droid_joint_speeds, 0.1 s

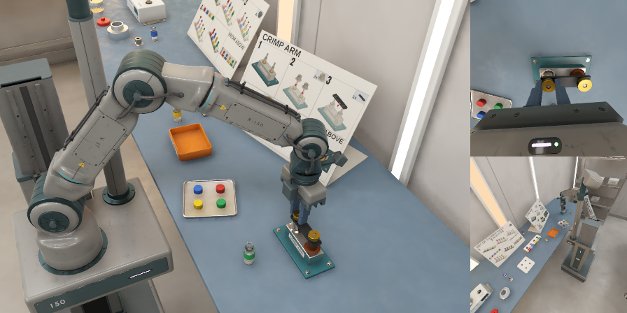R joints -71 31 -7 88 4 63 150, 282 502 89, 0 -1 -100, 100 6 0, 24. Torso joints 446. Base. Camera 915 41 929, -69 32 -65, 42 91 0

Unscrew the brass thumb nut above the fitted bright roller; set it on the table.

[0.36, -0.01, 0.50, 0.00, -0.25, -0.01, -2.07, 1.00, 0.000, 0.000, 0.000, 0.00]
